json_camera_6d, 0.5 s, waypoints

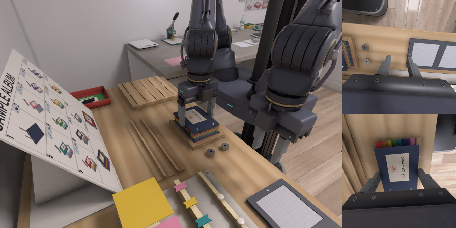R 80 8 620, 2 83 56, 88 -28 38, 93. L 213 81 442, 2 83 56, 46 49 -74, 40. Base. Camera 413, -2 -83 -56
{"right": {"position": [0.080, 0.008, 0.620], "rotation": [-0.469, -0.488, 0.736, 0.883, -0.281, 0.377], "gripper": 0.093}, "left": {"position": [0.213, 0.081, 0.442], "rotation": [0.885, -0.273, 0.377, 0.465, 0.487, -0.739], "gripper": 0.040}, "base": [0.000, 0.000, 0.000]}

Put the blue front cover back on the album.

{"right": {"position": [0.080, 0.012, 0.622], "rotation": [-0.477, -0.486, 0.732, 0.879, -0.286, 0.382], "gripper": 0.107}, "left": {"position": [0.213, 0.081, 0.442], "rotation": [0.885, -0.273, 0.377, 0.465, 0.487, -0.739], "gripper": 0.040}, "base": [0.000, 0.000, 0.000]}
